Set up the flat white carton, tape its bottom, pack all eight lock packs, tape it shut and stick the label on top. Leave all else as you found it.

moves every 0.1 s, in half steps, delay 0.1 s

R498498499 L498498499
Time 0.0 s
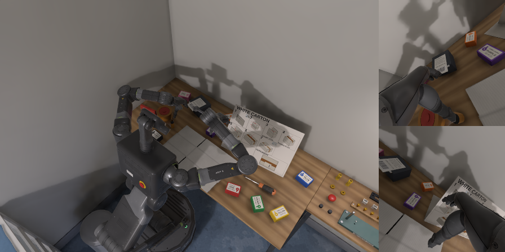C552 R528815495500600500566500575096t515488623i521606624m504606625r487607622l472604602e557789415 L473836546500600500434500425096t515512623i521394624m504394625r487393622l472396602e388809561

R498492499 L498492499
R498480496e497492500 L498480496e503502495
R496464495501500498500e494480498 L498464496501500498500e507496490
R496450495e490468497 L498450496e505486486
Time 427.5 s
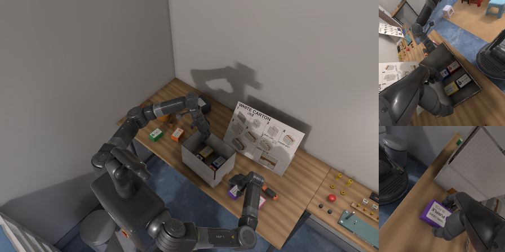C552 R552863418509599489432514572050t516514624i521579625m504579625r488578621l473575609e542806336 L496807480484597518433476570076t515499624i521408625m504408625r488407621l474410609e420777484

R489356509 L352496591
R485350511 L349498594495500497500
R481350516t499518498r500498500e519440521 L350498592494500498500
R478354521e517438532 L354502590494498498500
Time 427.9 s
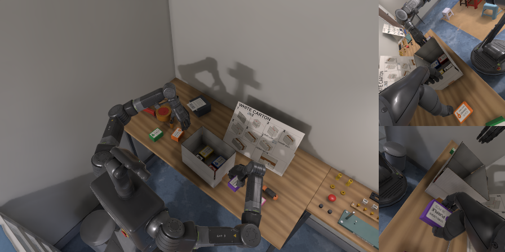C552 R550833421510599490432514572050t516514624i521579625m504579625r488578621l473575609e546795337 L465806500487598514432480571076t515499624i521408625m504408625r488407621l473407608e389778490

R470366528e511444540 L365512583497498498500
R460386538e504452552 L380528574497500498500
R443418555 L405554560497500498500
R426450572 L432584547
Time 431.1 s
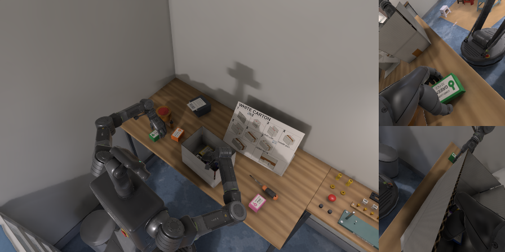C552 R515852449510599490432514572051t515514624i521579625m504579625r488578622l473575609e535805362 L432863523489599509430486570070t515495624i521410625m504410625r488410621l473408608e372794484

R500498497 Lt500501500
Li500499500
L500498497
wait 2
R501498496 L501496496
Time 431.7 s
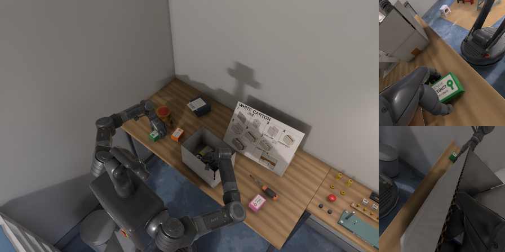C552 R515852449510599490432514572050t515514624i521579625m504579625r488578622l473575609e535805362 L432864523490599510430486570070t515496624i521411625m504411625r488410621l473409608e372795483

R502498494
hold
hold
hold
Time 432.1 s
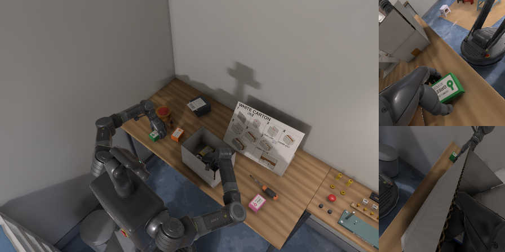C552 R515852448510599490432514572051t515514624i521579625m504579625r488578622l473575609e535805361 L432864523490599510430486570070t515496624i521411625m504411625r488410621l473409608e372795483

Rt500514499i499493500m501495499r500498500 Lt500497500i500503500m500503500r500503500l500503501
Rt500505500i500498500m500498500r500499500 Lt500495500i500505500m500505500r500505500l500505501
Rt500499500i500501500m500501500r500501500l500501500 Lt500495500i500505500m500505500r500505500l500505501
R500500497t500499500i500501500m500501500r500502500l500502500 Lt500495500i500505500m500505500r500505500l500504500
Rt500499500i500502500m500502500r500502500l500503500 Lt500496500i500505500m500505500r500505500l500504500
Rt500498500i500502500m500502500r500503500l500503500 Lt500496500i500505500m500505500r500505500
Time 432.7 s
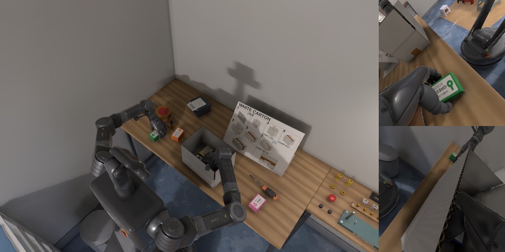C552 R515852448510599490432514572054t515511625i521580625m504580626r487580622l473576609e535805361 L432864523490599510430486570059t515490624i521417625m504416625r488415621l473415610e372795483

Rt500495500i500506500m500506500r500506500l500507500 Lt500496500i500505500m500505500r500505500l499503500
Rt500494500i500506500m500506500r500507500l501509500 Lt500501500i501500500m500502500r500505500l499503500
Rt500496500 Lt500494500i500502500r500505500l500505500
Rt500499500 Lt500486498i500505499m500502499
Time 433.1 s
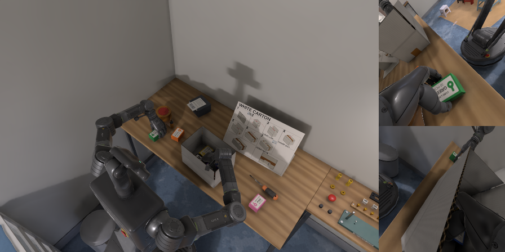C552 R515852448510599490432514572064t515507625i521586626m504586626r487586622l473584609e535805361 L432864523490599510430486570054t515489624i521420625m504421626r488421621l472419610e372795483

R501490498l500501500 Lt501480498i499509499m500503499r500501500
R500456503 Lt500482498m500504499r500502500
R501418508t500497500i500504500m500504500r500504500l499506499 Lt500482498i500511499m500506499l500502500
R500398514t500495500i500505500m500505500r500505500l499506498
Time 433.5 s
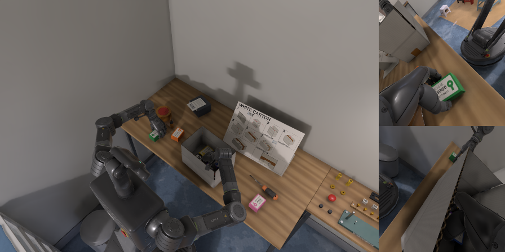C552 R515848449510599490432514572067t515506625i521587625m504587626r487588622l473588609e536802362 L432864523490599510430486570051t516486624i521421625m504421625r488422622l473423610e372795483

R500398517 L501490498
R500390517e507440535 L502444497
R503382512l500501500e508432530 L505392493
R514380498 L509356487
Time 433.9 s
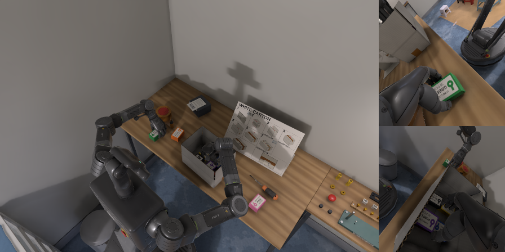C552 R515828453510599490432514572076t515501625i521592625m504592626r487592622l472594607e538792368 L432858523490599510430486570051t516486625i521421625m504421625r488422622l473425610e370792484

R529388477 L513350482
R561416445 L518350478
R591446415 L523352475e505454511
R616474389499500502500 L533366467
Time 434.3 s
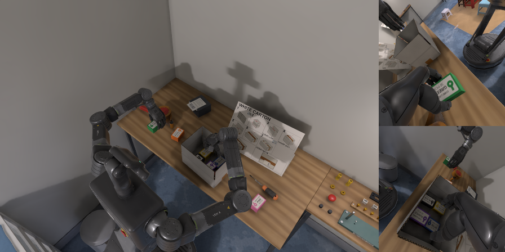C552 R523809447510599490432514572076t515501625i521592625m504592626r487593622l472594607e543784362 L435830520490599510430486570050t516486625i521421625m504421625r488422622l473425610e368783486

R629488371 L546382457
R634498365 L570418440500502500500t499482497
R635502366500498500500e524492391 L592448426
R627512374 L614478409
